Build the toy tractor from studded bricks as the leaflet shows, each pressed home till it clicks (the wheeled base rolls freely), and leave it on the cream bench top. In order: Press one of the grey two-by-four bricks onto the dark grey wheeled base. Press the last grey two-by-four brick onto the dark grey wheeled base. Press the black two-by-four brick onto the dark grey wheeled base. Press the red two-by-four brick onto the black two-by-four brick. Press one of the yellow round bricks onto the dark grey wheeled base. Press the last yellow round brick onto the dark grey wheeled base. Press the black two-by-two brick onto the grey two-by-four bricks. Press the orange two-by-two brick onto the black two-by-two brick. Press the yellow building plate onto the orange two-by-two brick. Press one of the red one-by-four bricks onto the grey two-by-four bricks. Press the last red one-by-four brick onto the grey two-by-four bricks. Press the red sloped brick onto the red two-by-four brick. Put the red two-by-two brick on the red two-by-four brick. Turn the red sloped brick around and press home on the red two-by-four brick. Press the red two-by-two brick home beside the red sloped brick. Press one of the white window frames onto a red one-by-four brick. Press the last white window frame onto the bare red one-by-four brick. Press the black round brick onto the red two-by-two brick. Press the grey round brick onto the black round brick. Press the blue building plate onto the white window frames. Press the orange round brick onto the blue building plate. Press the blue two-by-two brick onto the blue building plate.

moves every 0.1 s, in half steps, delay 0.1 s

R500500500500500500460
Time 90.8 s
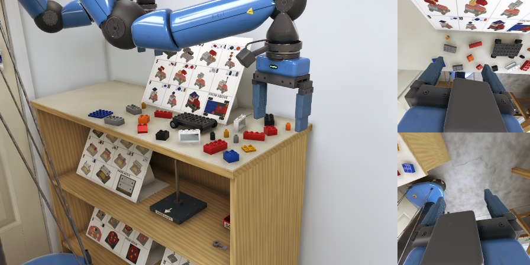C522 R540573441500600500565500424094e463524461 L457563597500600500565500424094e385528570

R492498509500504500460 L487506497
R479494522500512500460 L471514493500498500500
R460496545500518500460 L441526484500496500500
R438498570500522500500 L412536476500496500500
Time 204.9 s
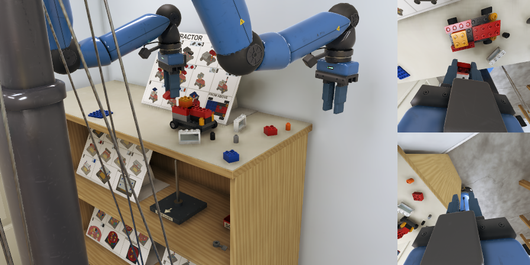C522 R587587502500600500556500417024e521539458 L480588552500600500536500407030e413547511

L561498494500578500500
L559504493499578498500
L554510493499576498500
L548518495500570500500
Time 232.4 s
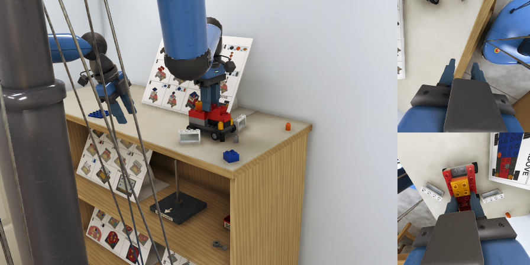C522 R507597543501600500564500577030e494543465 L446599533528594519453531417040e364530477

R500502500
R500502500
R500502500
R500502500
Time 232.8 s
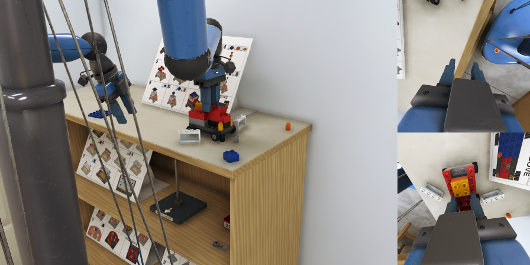C522 R507598544501600500564500577030e494543465 L446599533529594519453531417040e364530477

R500504500
R500508500
R500518500
R502528499
R502536499
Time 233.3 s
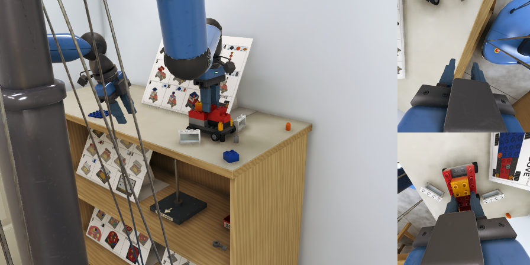C522 R507598544501600499564500577030e494542465 L445599533529594519453531417040e364530477

R502542499
hold
hold
R502526499
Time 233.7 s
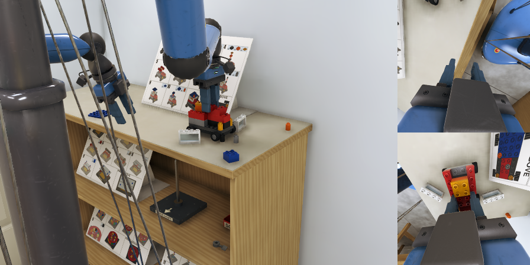C522 R507598544501600500564499577030e494542466 L445599532529594520453532417040e364530477

R502512499
R502510499
R502508499
hold
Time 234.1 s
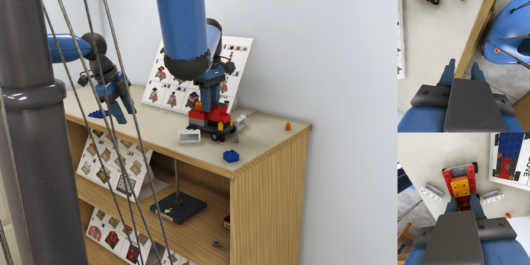C522 R507598544501600500564500577030e494543465 L446599533529594519453531417040e364530477

hold
hold
R502502499
R502494499
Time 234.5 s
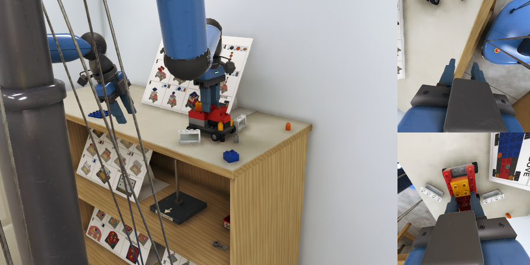C522 R507598544501600500564500577030e494543465 L445599533529594519453531417040e364530477

R500492500
hold
R499496498
hold
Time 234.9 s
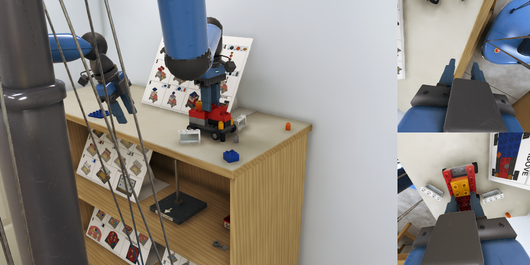C522 R507597544501600500564500577030e494543465 L446599533528594519453531417040e364530477

hold
hold
R506500494
R510500489
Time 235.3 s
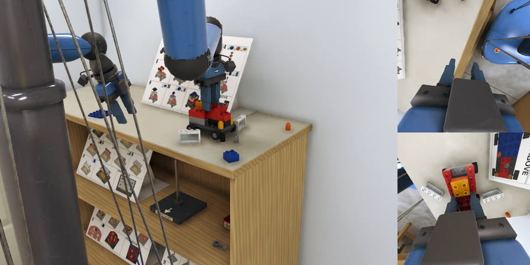C522 R507597543501600500564500577030e494543465 L445599533529594519453531417040e364530477

R512500488
R511500491
R506498494
R503498498
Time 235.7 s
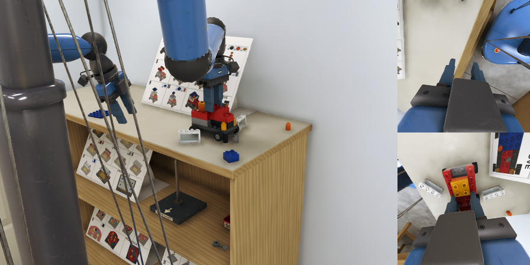C522 R510597541501600500564500577030e495543463 L446599533529594519453531417040e364530477

R500500500
R500502500
R500502500
R500502500
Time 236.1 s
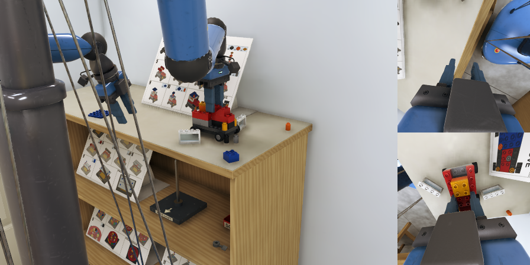C522 R510597541501600499564500577030e495543463 L446599533528594519453531417040e364530477

R500502500
R500502500
R500504500
R500506500
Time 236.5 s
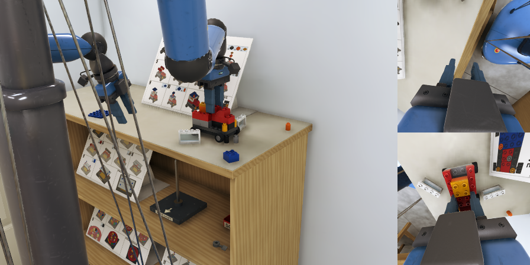C522 R510598541501600500564500577030e495543463 L446599533529594519453531417040e364530477

R500516500
R500528500
R502536499
R502542499
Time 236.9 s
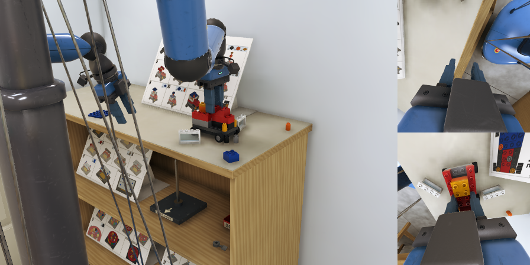C522 R510598541501600500564499577030e495543463 L445599532529594519453531417040e364530477

R502544499
R502542499
R504504507 L504502507
hold
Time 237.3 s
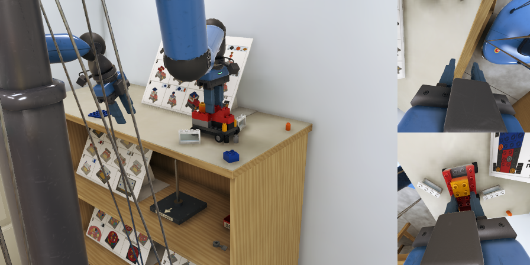C522 R510598541501600500564499577030e495543464 L445599532529594520453532417040e364530477

R504504507500500500500
hold
hold
hold
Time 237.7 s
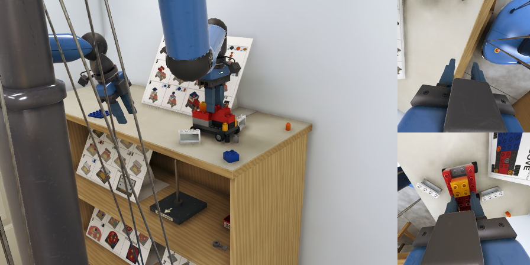C522 R510598542500600499564501577030e495543464 L446599533528594519453531417040e364530477

hold
hold
R500496500
R500488500
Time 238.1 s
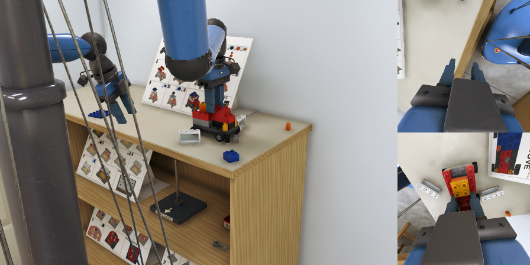C522 R510598542501600500564500577030e495543464 L445599533529594519453531417040e364530477

R500488500
R500492500
hold
hold
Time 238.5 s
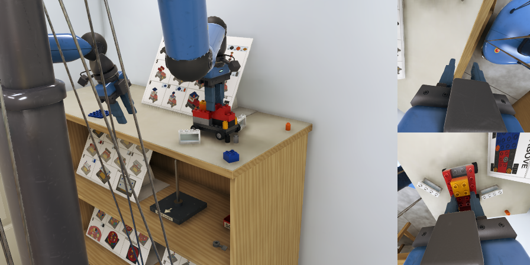C522 R510596542501600500564500577030e495543464 L445599533528594519453531417040e364530477

R500498500
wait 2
R482500513 L513492511491504496500
R465500528 L531482526480508491500
R456498535 L555478546472510484500
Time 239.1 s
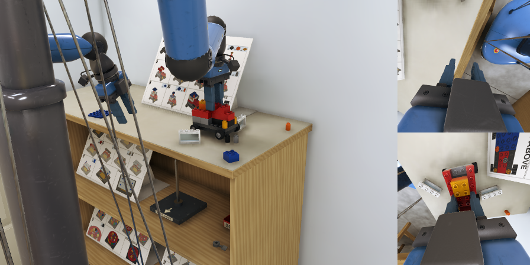C522 R509596543501600500564500577030e495543465 L447598534530594516453529417040e367531475

R452500540499500503500 L574480563464514479500
R451504543 L586478575459518473500
R455508541 L592474580454518469500
R466508529 L593470578452518466500
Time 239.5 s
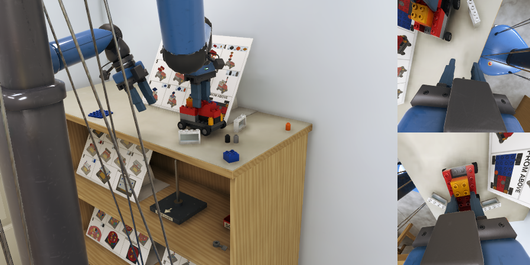C522 R499597551500600499564500577030e492540472 L462594546544589489448516416040e394543485

R479506515 L590466570451518461500
R490502506 L571472553458516464500
L549484536469512472500
L528498516481506483500
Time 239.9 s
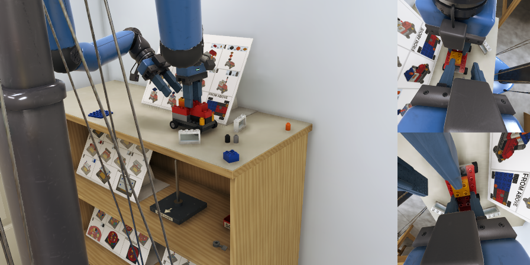C522 R493598556500600500564500577030e491538476 L480588562561564454438502421040e412547516

L511508503491502493500
L502510499498500497500
hold
hold
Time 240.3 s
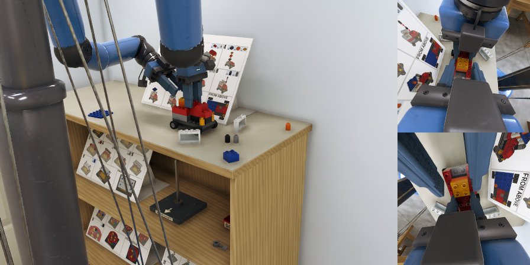C522 R493598556500600500564500577030e491538476 L484588564565554446436500423040e415546523

hold
hold
R499500498500500500514
hold
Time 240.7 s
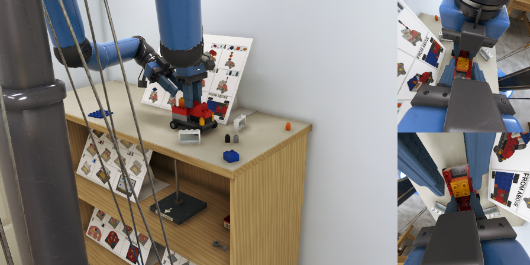C522 R493598556500600500564500577030e491538476 L484588564565554446436500423040e415546523

hold
R500500500
R502498499 L501500497
R507496496 L504504495
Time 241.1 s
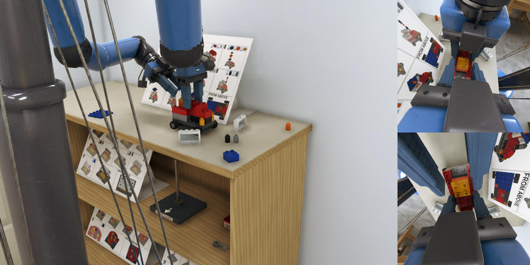C522 R493598556500600500564500577044e491538476 L484588564565554446436500423040e415546523

R513496487 L511510491
R521498481 L519514484
R524500479 L524516479
R522500482 L528518476
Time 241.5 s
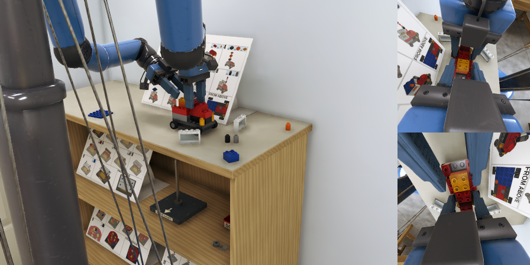C522 R496598554500600500564500577044e492539474 L486590562565554446436500423040e415546522

R515500486500498500500 L526518477
R508500493 L521514481
R502500499500500500500 L513512487
L508510493
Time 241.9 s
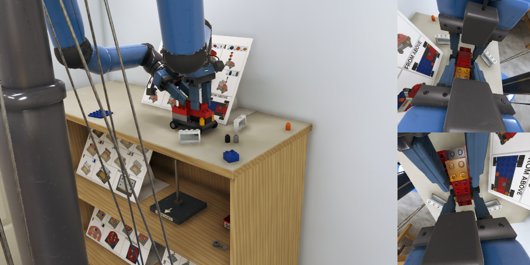C522 R500598551500600500564500577044e493541471 L492594557565554446436500423040e416546521

L504508495
R500498500 L502506499
L502506499
L501508497
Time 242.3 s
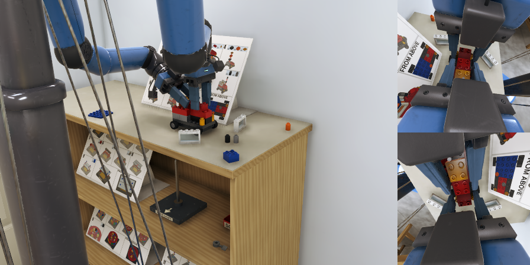C522 R500598551500600500564500577044e493540471 L493596556565554446436500423040e416546521

hold
hold
R501504502 L500512500
R503506501500500500460 L500514500
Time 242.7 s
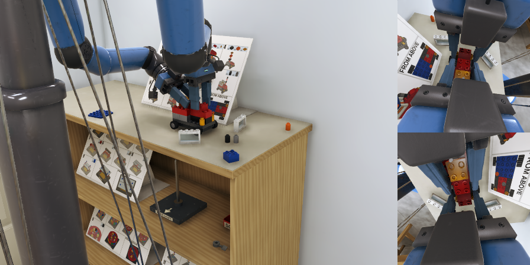C522 R500598551500600500564500577044e493540471 L494596556565553446436501423040e416546521

R503504501500500500460 L499516498
R501502502500500500460 L499518498
hold
hold
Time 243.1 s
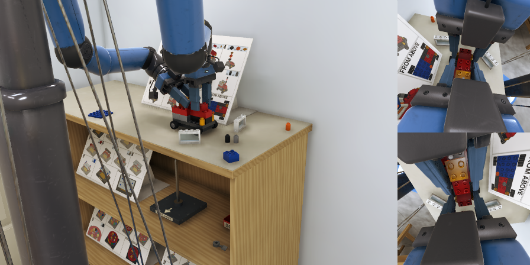C522 R500598550500600500564500577044e493540471 L494596556566552446436501423040e416546521

R501502502498500501469
hold
hold
hold
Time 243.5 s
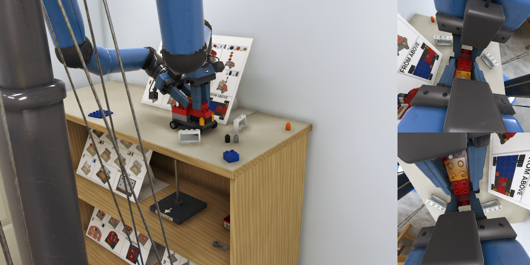C522 R500598551500600500564500577030e493540471 L494596556566552446436501423040e416546521

hold
hold
hold
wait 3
R501500502
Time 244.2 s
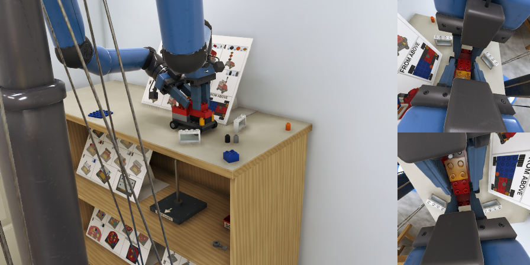C522 R500598551500600500564500577030e493540471 L494596556566552446436501423040e416546521

R501498502
R501494502
R501492502
R499488503 L498518497503500505500
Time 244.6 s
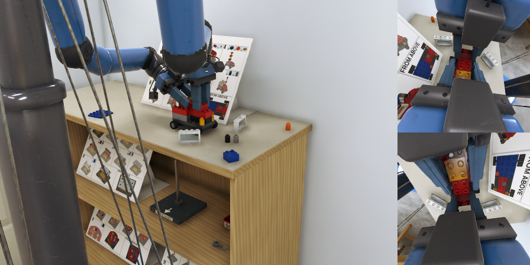C522 R500598550500600500564500577030e493541471 L494596556566552446436501423040e416546521

R499486503
R499486503
R501490502
R501496502
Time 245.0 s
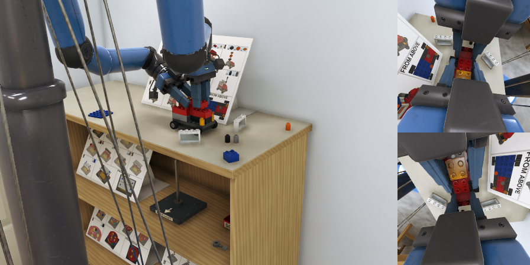C522 R500596551500600500564500577030e493540471 L494596556566553446436501423040e416546521

hold
hold
hold
hold
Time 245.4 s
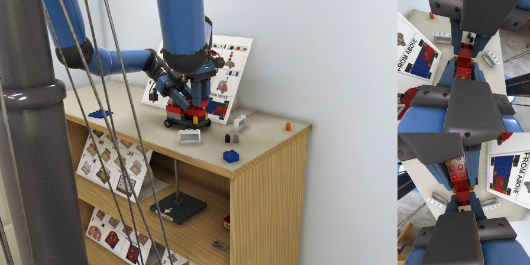C522 R500595551500600500564500577030e493540472 L494598556565554446436500423040e416546521

hold
hold
hold
R501502497
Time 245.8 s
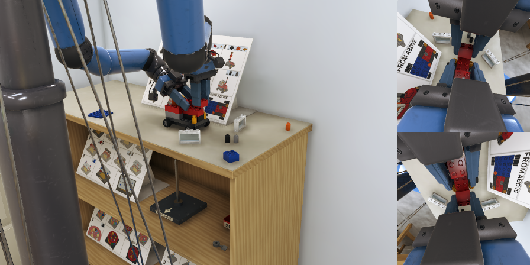C522 R500595551500600500564500577030e493540472 L494598556565554447436500423040e416546521

hold
hold
hold
R500498500 L491486505
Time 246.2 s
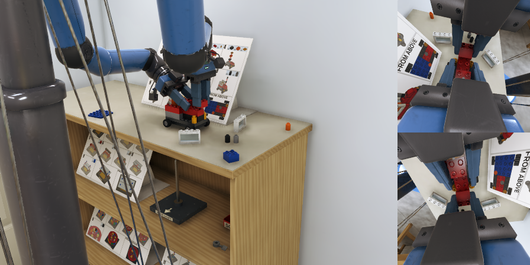C522 R500596550500600500564500577030e493541471 L494598556565554446436500423040e416546521

R500496500500502500500 L483472515499500498500
R500496500500514500500 L468468528493500492500
R500498500500528500500 L452470540487500487500
R500496500500546500500 L441478549486500485500
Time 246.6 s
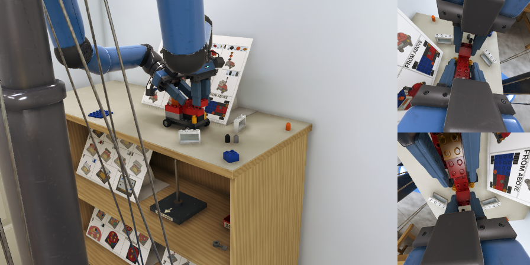C522 R500595550500600500567500574030e493540471 L490593559566552445436500423040e415546522

R498492501500562500500 L439488550488500484500
R498492501500570500500 L450496541491500489500
R500494500500574500500 L465498530495500496500
R502496499500576500500 L481500516
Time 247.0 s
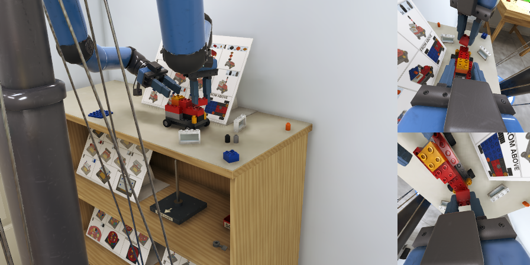C522 R500594551500600500592500539030e493540471 L477590569571539442437500423040e415544530

R502496499500576500500 L495500503500500500500
R500496500500576500500
R500496500500576500500 L500500500
R500496500500576500500
